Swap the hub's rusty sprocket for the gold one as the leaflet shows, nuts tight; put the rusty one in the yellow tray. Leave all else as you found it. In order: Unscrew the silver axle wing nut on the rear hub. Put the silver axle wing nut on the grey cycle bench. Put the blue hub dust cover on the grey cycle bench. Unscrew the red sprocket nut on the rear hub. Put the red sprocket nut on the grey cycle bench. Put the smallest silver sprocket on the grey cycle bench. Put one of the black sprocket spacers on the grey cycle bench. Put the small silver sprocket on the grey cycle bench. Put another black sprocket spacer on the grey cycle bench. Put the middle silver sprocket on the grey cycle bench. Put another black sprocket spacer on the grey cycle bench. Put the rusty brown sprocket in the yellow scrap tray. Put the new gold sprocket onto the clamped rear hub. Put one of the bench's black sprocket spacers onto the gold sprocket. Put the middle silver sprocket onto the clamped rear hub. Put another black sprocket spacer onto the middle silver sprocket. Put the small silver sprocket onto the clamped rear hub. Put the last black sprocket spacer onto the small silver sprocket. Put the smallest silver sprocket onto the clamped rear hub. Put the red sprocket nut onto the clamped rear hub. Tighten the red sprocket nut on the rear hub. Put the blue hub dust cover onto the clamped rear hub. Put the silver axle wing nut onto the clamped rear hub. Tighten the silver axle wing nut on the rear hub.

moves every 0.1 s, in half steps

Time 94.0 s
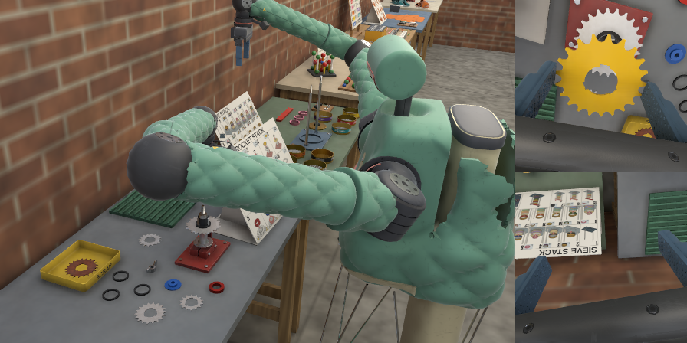C526 R493625733500600500480500402110e608618754 L470683574500600500465500406088e467600451

L510574479e486538501
L505574492e483534513
L502554498
L502532498
L504512496
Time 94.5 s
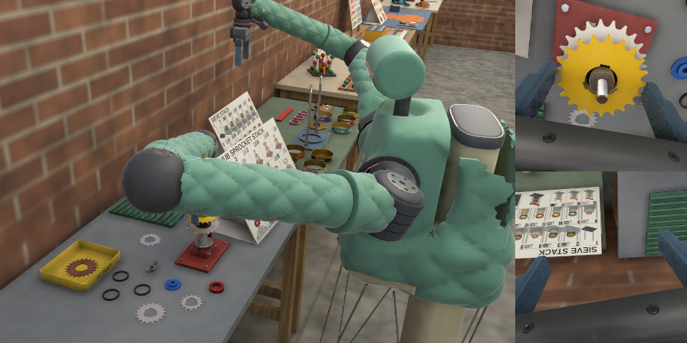C526 R493625733500600500480500402110e608618754 L471698572500600500465500406088e464608451

L504502496500502500500
L502496498
L502496498500500500500
hold
L502500498
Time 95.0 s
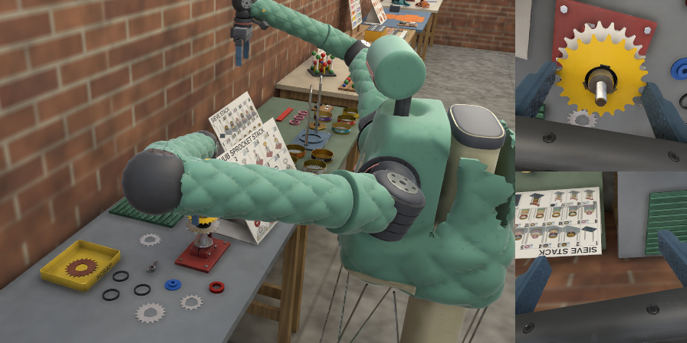C526 R493625733500600500480500402110e608618754 L471698572500600500464500407088e464608451

L502504498
hold
hold
hold
L502502498
L502510498
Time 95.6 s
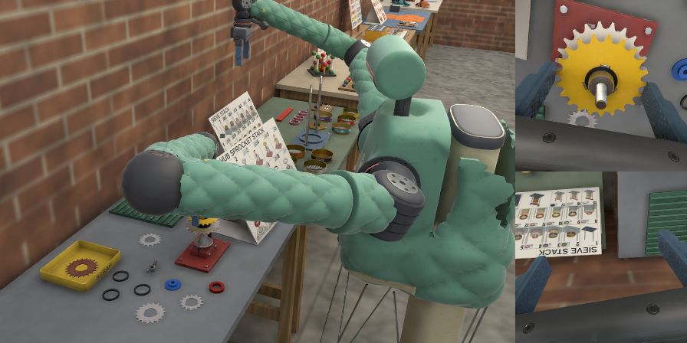C526 R493625733500600500480500402110e608618754 L471700572500600500464500407088e464609451

L502516498
L502520498
L502516498
L502510498500500500511
hold
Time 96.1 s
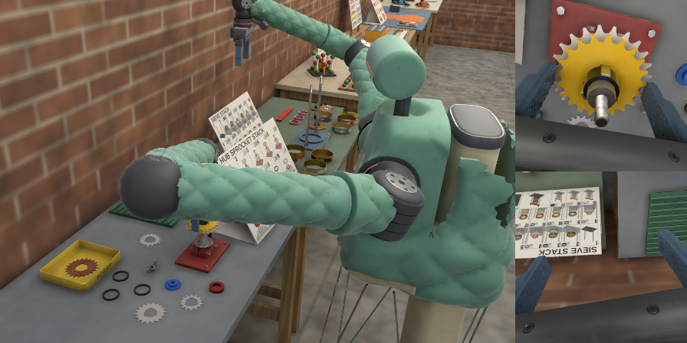C526 R493625733500600500480500402110e608618754 L471704572500600500464500407088e463612452

hold
hold
hold
hold
L500488498
L496476496
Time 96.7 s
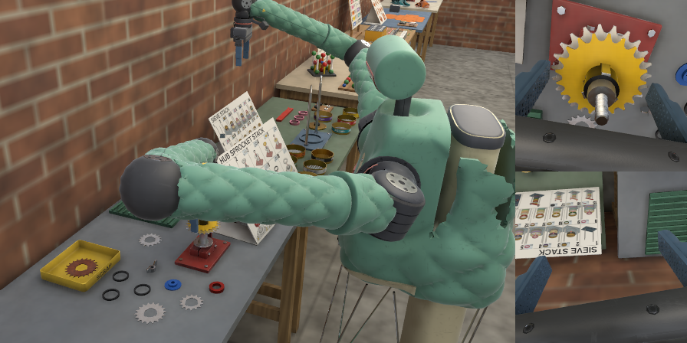C526 R493625733500600500480500402110e608618754 L471704572500600500464500407099e463611452

L481470491
L461474483500500500460e507492485
L433484469500500500460e510502475
L417494458500500500460e511512465
L410508449500500500462e509526465
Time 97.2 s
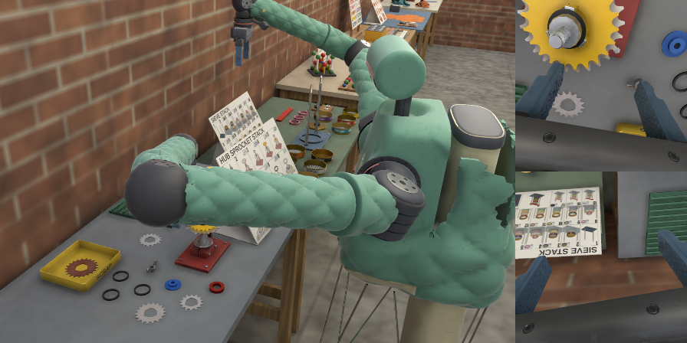C526 R493625733500600500480500402110e608618754 L455699565501600500464500407063e466611445

L409514443e509526465
L415520436500500502500e511526465
L417522434e512526467
L423526432e512528467
L426530425e512530469
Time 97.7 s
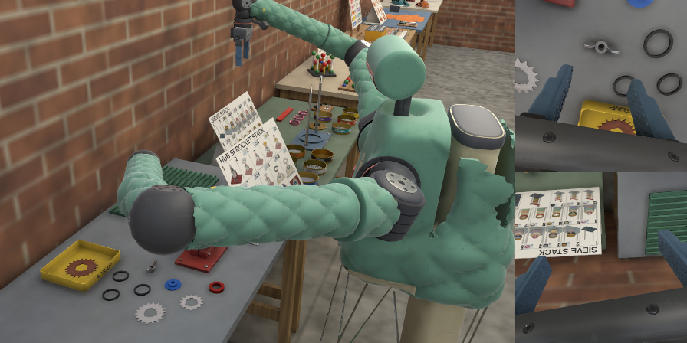C526 R493625733500600500480500402110e608618754 L433706549500600500464500407057e471617434

L430536421e512534469
L436538421e512532471
L442542420e512530473
L448546418e512534473
L459548429e508532479
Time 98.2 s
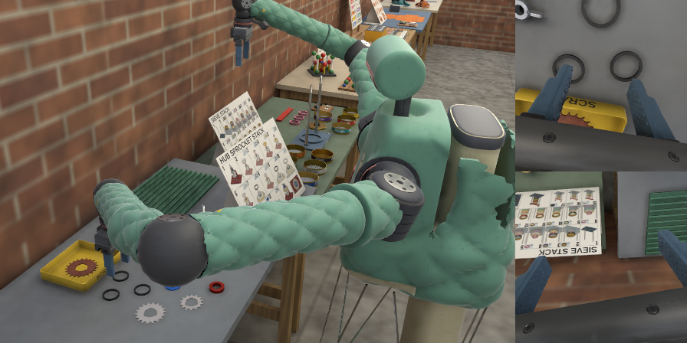C526 R493625733500600500480500402110e608618754 L417717528501600500464500407057e476624423

L470546442e505528486
L485540465e498522498
L495528482
L500512496
hold
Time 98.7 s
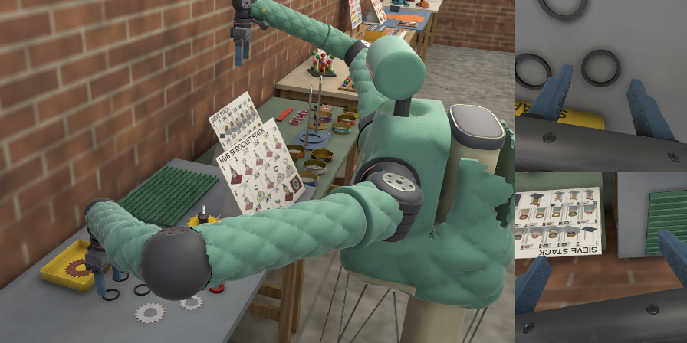C526 R493625733500600500480500402110e608618754 L414725523500600500464500407057e477629420

hold
hold
L502506498
L502516498
L502526498
L502528498
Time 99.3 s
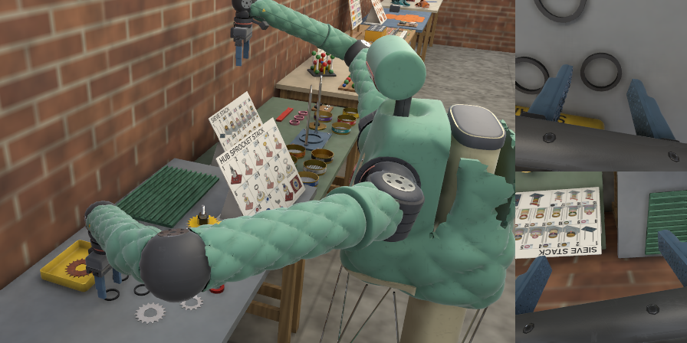C526 R493625733500600500480500402110e608618754 L414728522500600500464500407057e477630421

L502522498
L502512498
L502504498
hold
L502498498500500500478
hold
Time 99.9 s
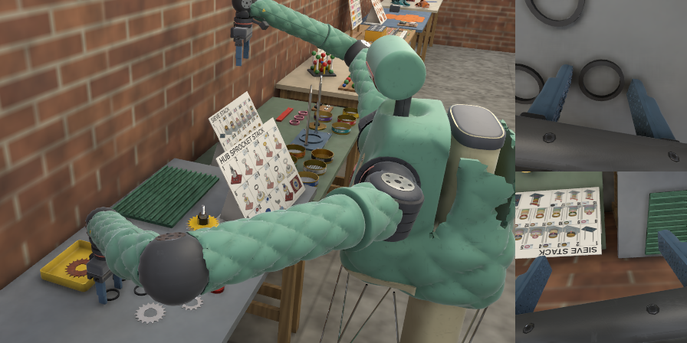C526 R493625733500600500480500402110e608618754 L414732523500600500464500407057e476632421

hold
hold
hold
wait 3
L502488498
L504474500e495492508
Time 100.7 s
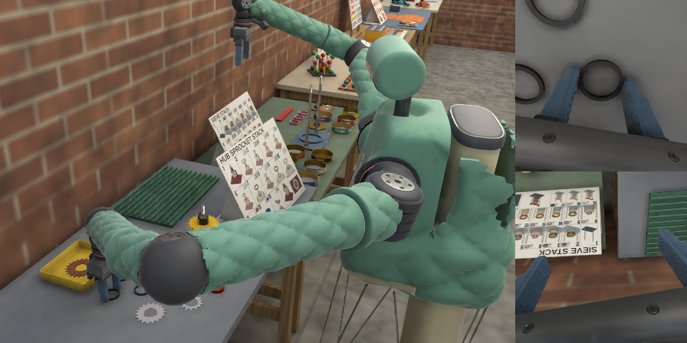C526 R493625733500600500480500402110e608618754 L414732523500600500464500407044e476632421

L515454511e497478508
L530440524e495474512
L547432539e495474512
L558426548e493468517
L564430553
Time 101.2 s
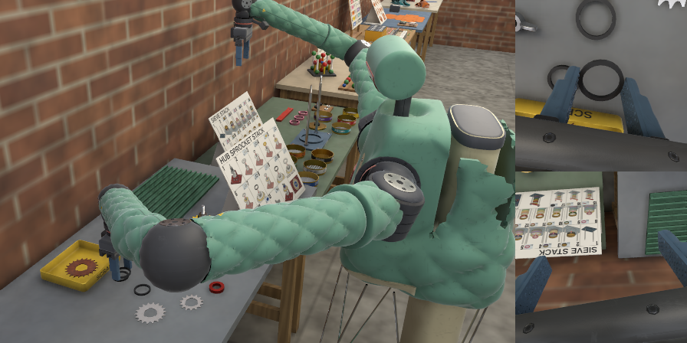C526 R493625733500600500480500402110e608618754 L423717530500600500464500407044e477624422

L566436555
L568440557
L571438559e483466535
L573442559e481466540
L575440563e479466544
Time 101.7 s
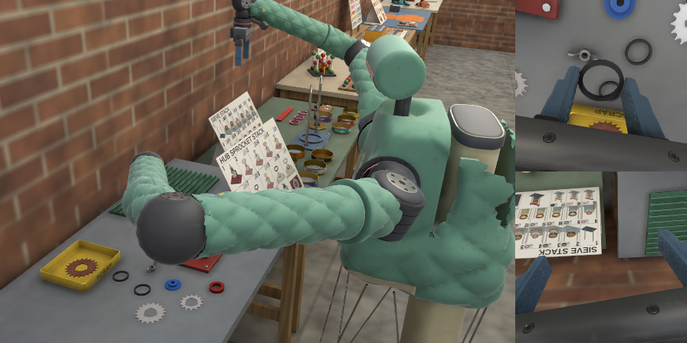C526 R493625733500600500480500402110e608618754 L440701546500600500464499407044e475615428

L577444562e479468546
L575448561e478466554
L575452563e476468556
L575458563e476468558
L575466561
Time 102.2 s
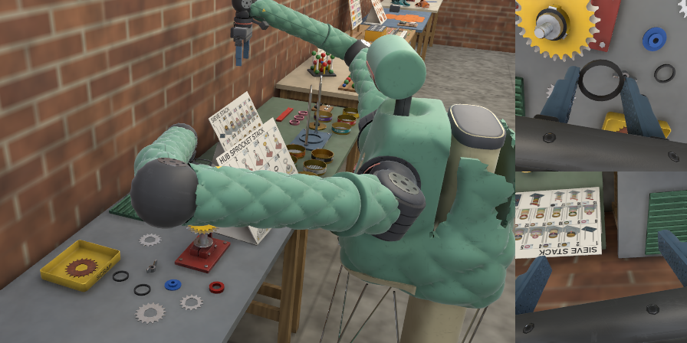C526 R493625733500600500480500402110e608618754 L460689563500600500464499407044e471606440

L566476555
L549498538
L532520524
L517544509e480520528
L506556502e481526519
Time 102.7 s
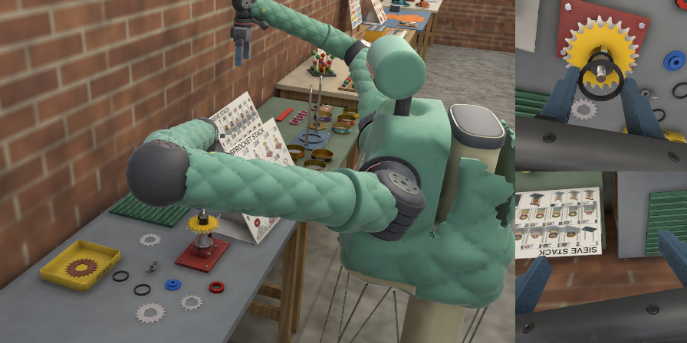C526 R493625733500600500480500402110e608618754 L471691572500600499464500407044e466604450

L502548498
L502532498
L502514498
hold
hold
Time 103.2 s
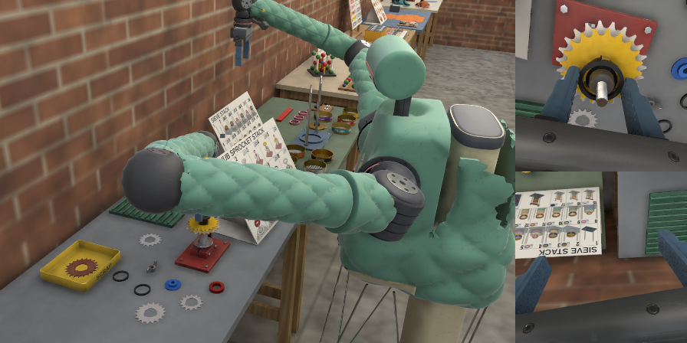C526 R493625733500600500480500402110e608618754 L471699572500600500464500407044e464608451

hold
hold
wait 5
L500500498
L500502498
L502504496
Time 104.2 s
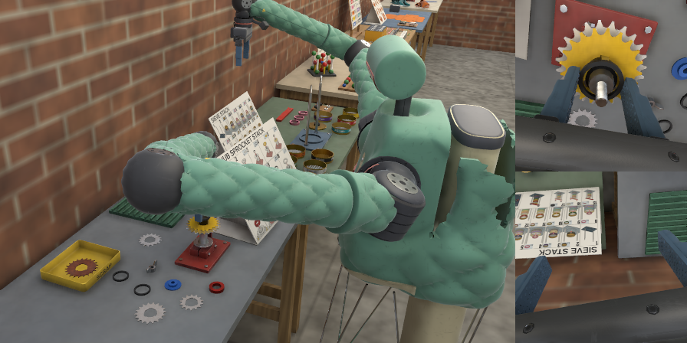C526 R493625733500600500480500402110e608618754 L471699572500600500464500407044e464608451

hold
hold
hold
L500510498
L500518498
L500522498
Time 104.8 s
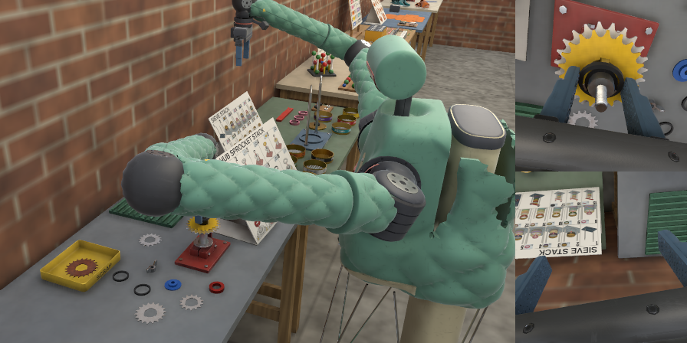C526 R493625733500600500480500402110e608618754 L471700572500600500464500407044e464609451

L500524498500500500511
hold
hold
L502504498
hold
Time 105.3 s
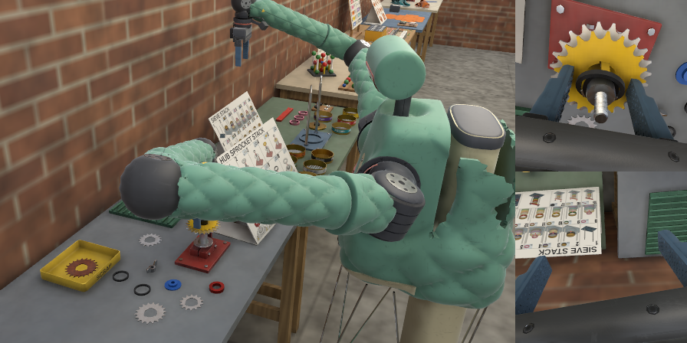C526 R493625733500600500480500402110e608618754 L470704572501600500464500407055e463611452

hold
hold
hold
hold
L502496498500500498500
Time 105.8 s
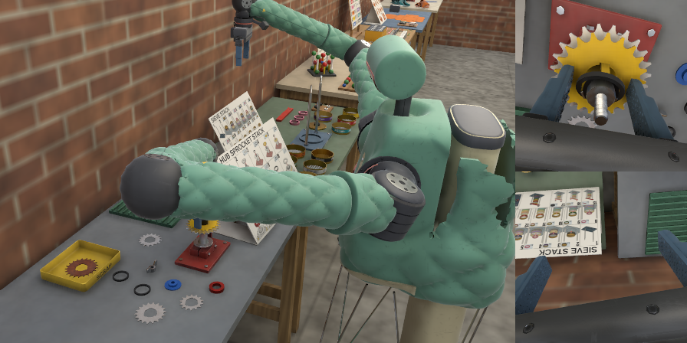C526 R493625733500600500480500402110e608618754 L471704572500600500464500407055e463611452

L502496498498500494500
L502494498493500488500
L502494498491500481500
L502492498490500477500e488510527
L500492498488500475500e486510529
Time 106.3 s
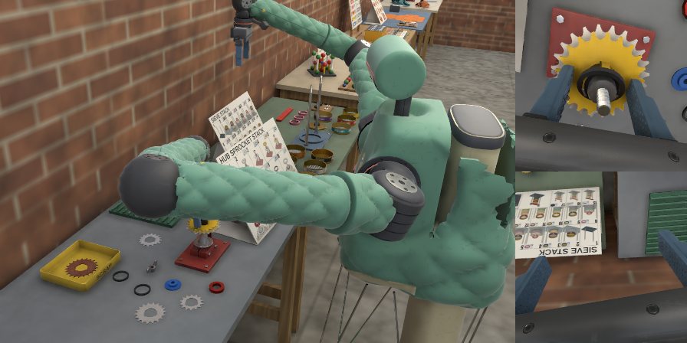C526 R493625733500600500480500402110e608618754 L471703572513599494464499407055e462612454

L502492498488500473500e484514531
L502492498488500473500
L502490498488500475500
L502490498488500479500
L502494498493500484500
